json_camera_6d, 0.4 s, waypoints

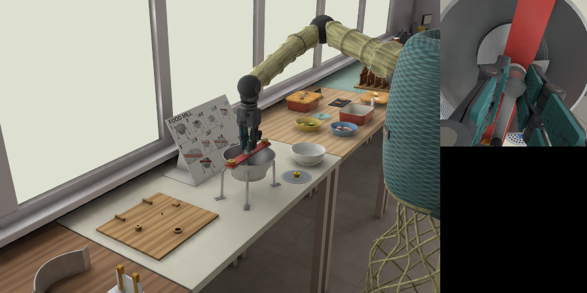R 109 -7 1786, 1 92 40, -80 -23 55, 20. Base. Camera 916, -2 -92 -40
{"arm": {"position": [0.109, -0.007, 1.786], "rotation": [-0.594, 0.328, -0.734, -0.804, -0.227, 0.550], "gripper": 0.020}, "base": [0.000, 0.000, 0.000]}

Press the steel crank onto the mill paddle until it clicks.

{"arm": {"position": [0.109, -0.005, 1.787], "rotation": [-0.594, 0.329, -0.734, -0.804, -0.228, 0.549], "gripper": 0.040}, "base": [0.000, 0.000, 0.000]}
